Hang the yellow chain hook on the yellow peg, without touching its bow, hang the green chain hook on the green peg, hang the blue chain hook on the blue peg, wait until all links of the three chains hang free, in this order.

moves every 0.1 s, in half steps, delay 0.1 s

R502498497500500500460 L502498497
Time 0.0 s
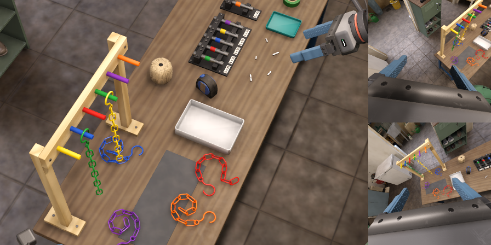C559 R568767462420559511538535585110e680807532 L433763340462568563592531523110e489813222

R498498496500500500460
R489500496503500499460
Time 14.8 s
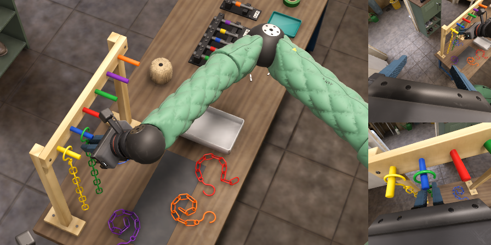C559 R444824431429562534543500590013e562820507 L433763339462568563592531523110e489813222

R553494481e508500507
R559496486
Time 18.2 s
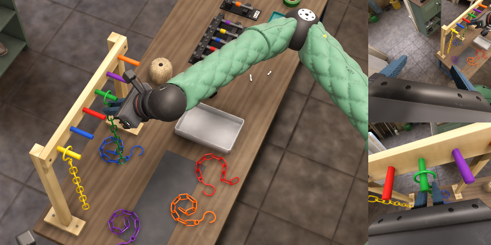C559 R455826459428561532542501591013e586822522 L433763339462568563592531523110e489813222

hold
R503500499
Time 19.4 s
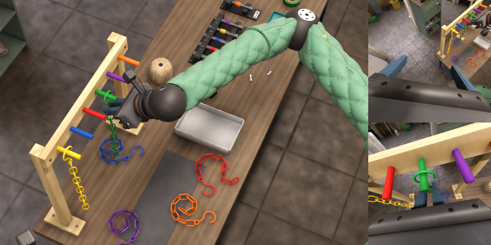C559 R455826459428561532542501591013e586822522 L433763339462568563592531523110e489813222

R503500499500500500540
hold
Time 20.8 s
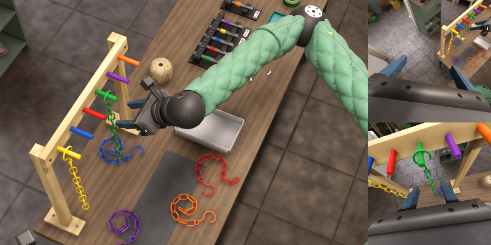C559 R467827453427561531540501591053e591821525 L433763339462568563592531523110e489812221

R515562518500468496500
R505578531500464496500
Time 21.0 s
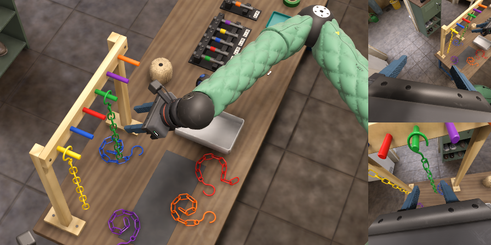C559 R470833454425562524532501595053e597824527 L433763339462568563592531523110e489812221

R501582533499462497500e568530519
R499582532501462498500e563520519
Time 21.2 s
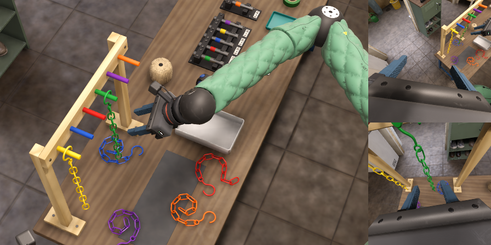C559 R470842457424563514518500598053e605827529 L433763339462568563592531523110e489812221

R502582532501462498500
R502578532499462497500
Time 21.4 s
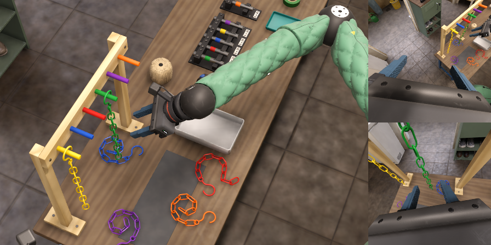C559 R470852461423564503504499600053e613829532 L433763340462568562592531523110e489813222

R500580531499462497500
R501582529501462498500
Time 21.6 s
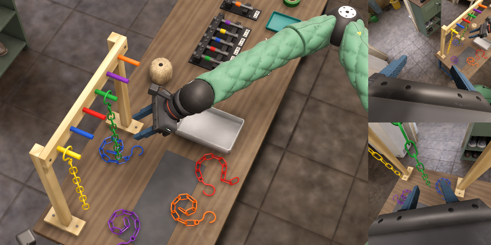C559 R470861464424565492489499599053e619831533 L433763340462568562592531523110e489813222

R503580530501464498500e518510501
R504580533501462498500
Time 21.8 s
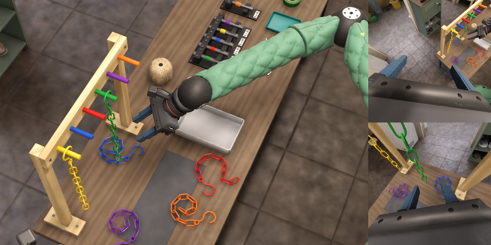C559 R470870468426565482475499597053e623833534 L433763340462568562592531523110e489813222

R505580531502462497500
R505582531502464497500
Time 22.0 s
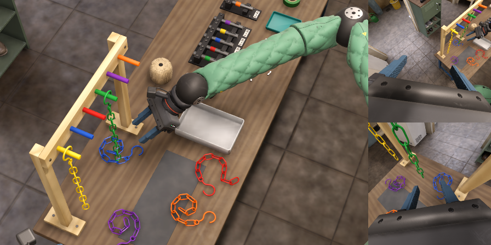C559 R471879471430566472462499592053e626833534 L433763340462568562592531523110e489812222

R504576528499466497500
R504566525501468498500
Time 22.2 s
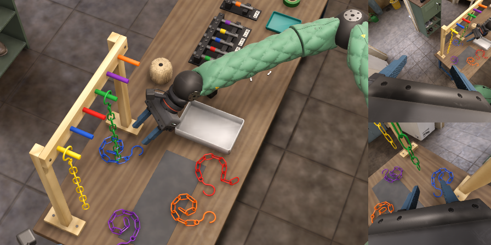C559 R471888475436567463450499587053e626835534 L433763340462568562592531523110e489813222

R504552521501474498500
R503540514501480498500
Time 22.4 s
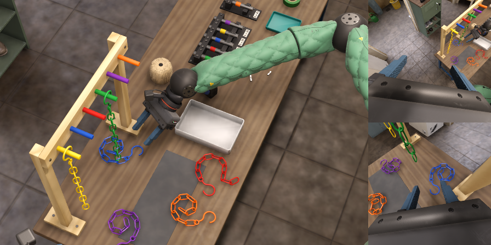C559 R471895478441568456441500580053e626839533 L433763340462568562592531523110e489813222

R502526508501486498500
R502512504
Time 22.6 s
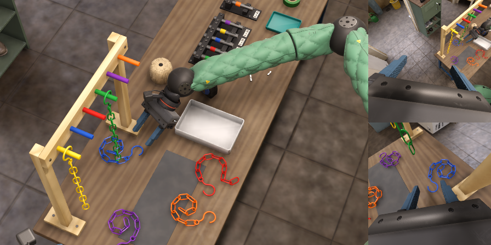C559 R471900479444568452435500576053e625841532 L433763340462568562592531523110e489813222

R503504502502498501500
R503498499502498501500
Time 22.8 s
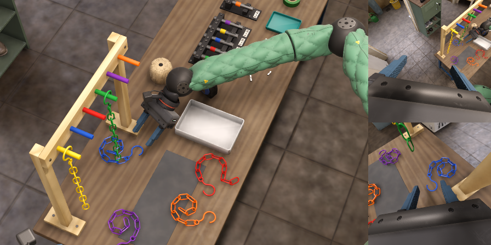C559 R471901480445568452434500575053e624842532 L433763340462568562592531523110e489813222

hold
hold
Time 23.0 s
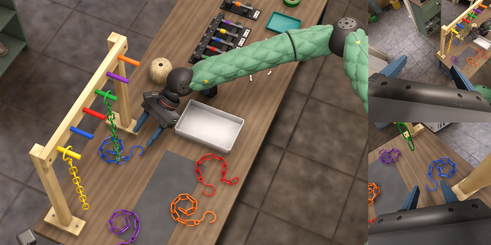C559 R471901480445568451433500575053e624843532 L433763340462568562592531523110e489813222

R501498498
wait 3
R499496497
hold
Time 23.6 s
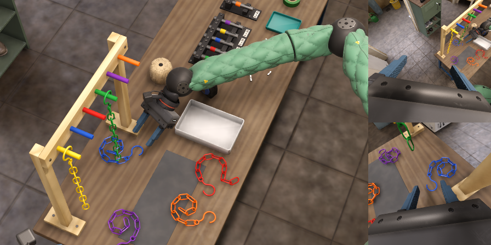C559 R471901480445568451433500575053e624843532 L433763340462568562592531523110e489813222

R502496497
hold
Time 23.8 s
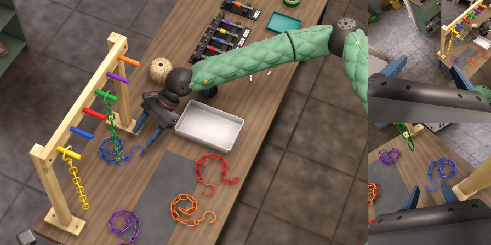C559 R471901480445568451433500575053e624843532 L433763340462568562592531523110e489813222

R501498498
R498504496
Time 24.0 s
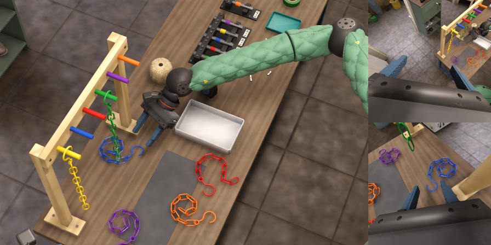C559 R471901480445568451433500575053e624843532 L433763340462568562592531523110e489813222

R493512491500498500500
R488524486500496500500
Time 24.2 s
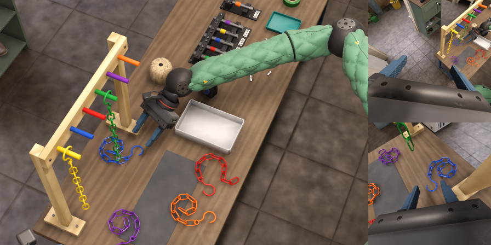C559 R471902480445568451433500575053e624843532 L433763340462568562592531523110e489813222

R482534483498496499500
R486534485500496500500
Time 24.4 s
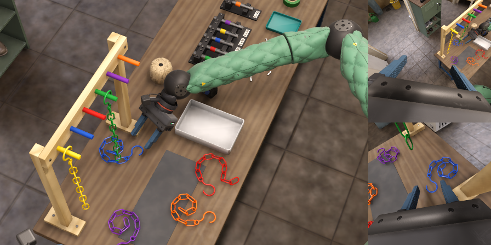C559 R469905478446568451432500574053e621845531 L433763340462568562592531523110e489813222

R490530489e469518489
R493524491e473512491
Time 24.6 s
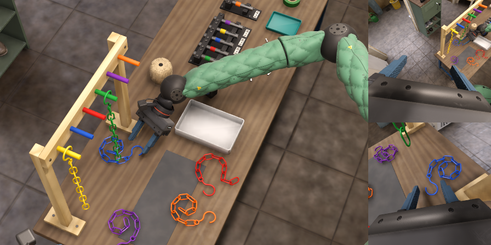C559 R467909477447568449431500573053e619847530 L433763340462568562592531523110e489813222

R497518493
R499510497500500500500
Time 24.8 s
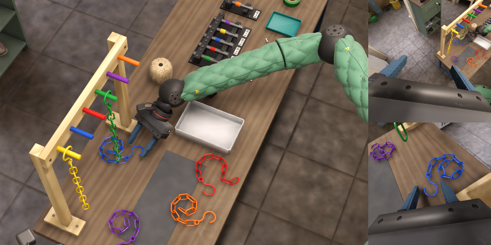C559 R467912476447568449431500572053e617848530 L433763340462568562592531523110e489813222

R499504497
hold
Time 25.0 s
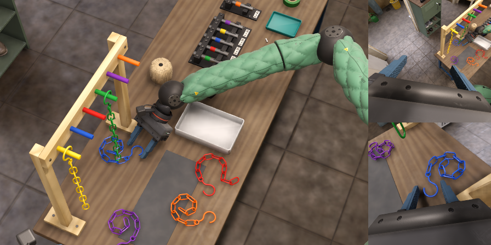C559 R466914476447568449431500572053e617849529 L433763340462568562592531523110e489813222

hold
R503496499500500500460
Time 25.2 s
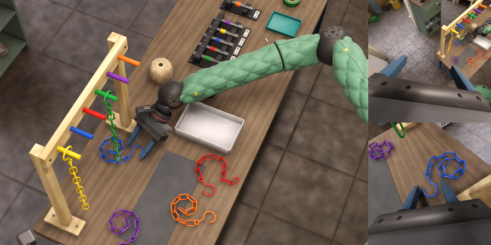C559 R466914476447568449431500572053e616849529 L433763340462568562592531523110e489813222

R503496499500500500460
R501498498500500500460
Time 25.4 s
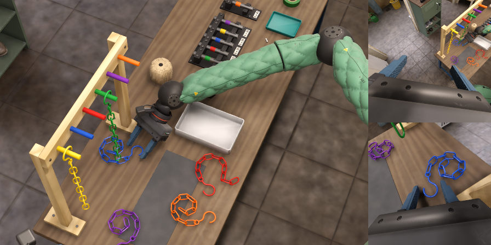C559 R466914476447568449431500572047e617849529 L433763340462568562592531523110e489813222

R501498498500500500490
R501496498500500500490
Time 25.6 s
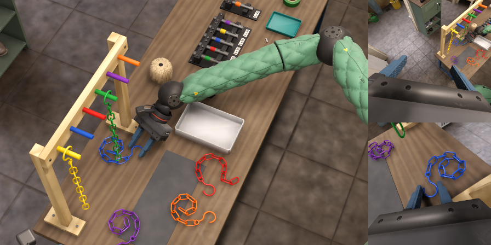C559 R466914476447568449431500572037e617849529 L433763340462568562592531523110e489813222

R501492498500500500490
R501484498
R504472498502500501500
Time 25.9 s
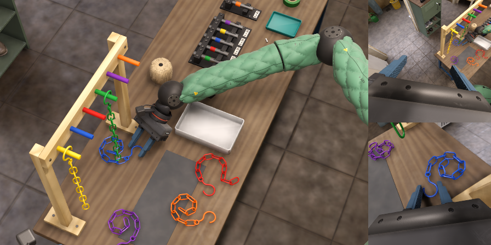C559 R466914476447568449431501572037e616849529 L433763340462568562592531523110e489813222

R505458499503498502500
R511446497509492501500
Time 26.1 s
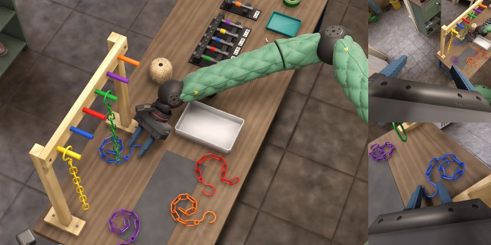C559 R466912476447568449431500572037e617848529 L433763340462568562592531523110e489813222

R516440493517486503500
R521430492525482505500
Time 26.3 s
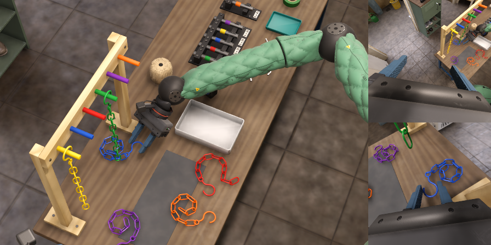C559 R467906475448569450429498570037e618845530 L433763340462568562592531523110e489813222

R525424489527480505500
R527422490528478503500
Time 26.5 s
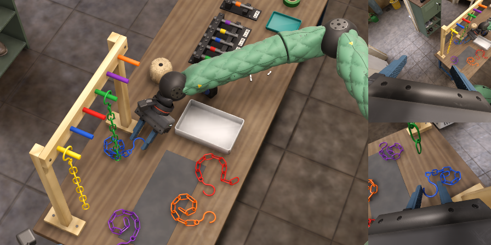C559 R469899475450573453425490565037e619841531 L433763340462568562592531523110e489813222

R527424490530478504500
R527422490529478506500e495462504
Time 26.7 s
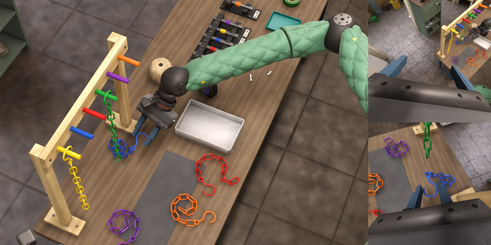C559 R472891474452577457420482557037e620837532 L433763340462568562592531523110e489813222

R526422492529478506500e493464503
R526422492529478506500e492466502
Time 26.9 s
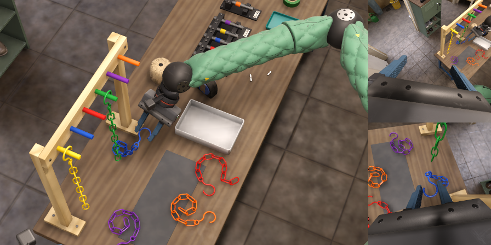C559 R475883473454580462416474548037e621832533 L433763340462568562592531523110e489813222

R526424492530478504500
R526422492528478503500
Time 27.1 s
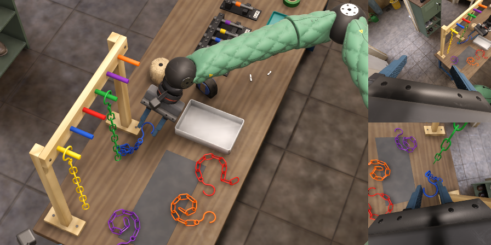C559 R477874472455583468413467537037e621828534 L433763340462568562592531523110e489813222

R526420492527478505500
R526422492529478506500
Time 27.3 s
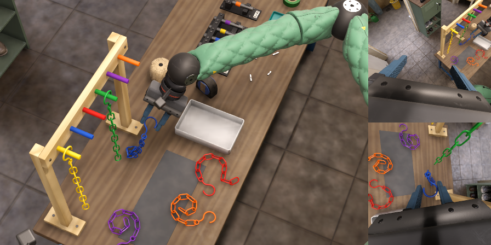C559 R480866472456586474411463526037e622825534 L433763340462568562592531523110e489813222

R527420490529478506500
R523420488530478504500
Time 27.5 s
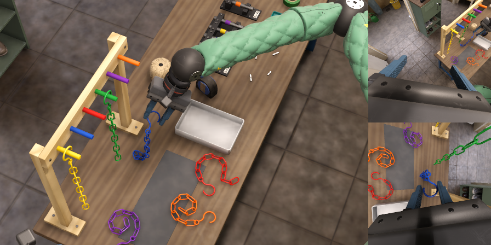C559 R483858471456588479410459514037e622821534 L433763340462568562592531523110e489813222

R522420487530478504500
R516424484529478506500
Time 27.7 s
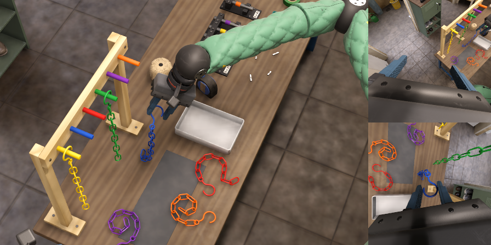C559 R485850470456589486410456502037e621818534 L433763340462568562592531523110e489813222

R512428479529478506500e472464493 Le495502509
R506434474529478506500
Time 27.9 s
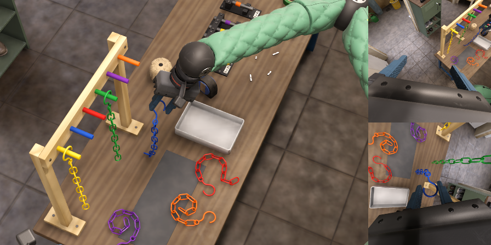C559 R487841468455589492412455489037e620815534 L433763340462568562592531523110e489813222

R502438469529478506500
R496448467529478506500
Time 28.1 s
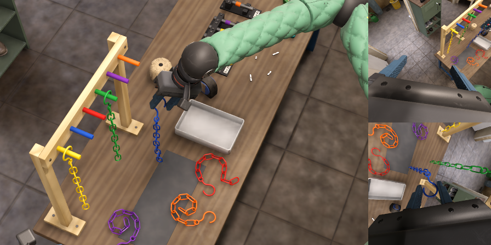C559 R488834466454589498414455477037e618810533 L433763340462568562592531523110e489812222

R492450463529478506500
R486456457529480506500
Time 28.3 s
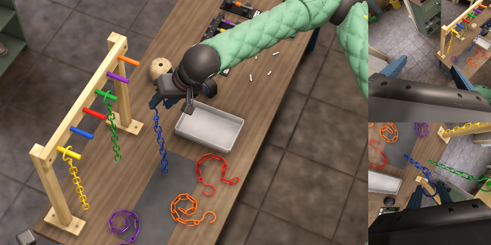C559 R487829462452588504417456464037e614808532 L433763340462568562592531523110e489812222

R481462454529480506500
R475468448529478506500
